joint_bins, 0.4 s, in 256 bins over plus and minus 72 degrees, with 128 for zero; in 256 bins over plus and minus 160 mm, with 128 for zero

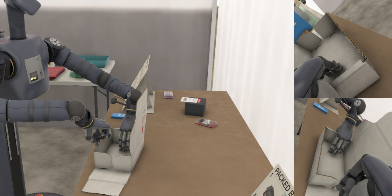R joints 74 62 -81 93 117 -57 -55, 529 -238 925, 2 11 -99, 26 96 11, 0, tips 21 45 81, 17 48 124, 7 44 75, -10 40 66, -22 39 60. L joints 54 23 -62 75 80 -69 -50, 547 37 801, 0 5 -100, -1 100 5, 96, tips 15 10 124, 21 -105 124, 4 -105 125, -12 -105 122, -28 -100 105. Torso joints 677. Base. Camera 1026 -1304 1516, -26 91 -33, 96 27 1

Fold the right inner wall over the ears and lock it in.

124 122 134 101 141 101 90 0 128 128 128 128 128 128 128 128 128 128 128 128 128 128 128 127 128 128 127 128 129 127 255 128 128 128 128 129 128 128 128 128 128 128 128 128 128 128 128 128 128 128
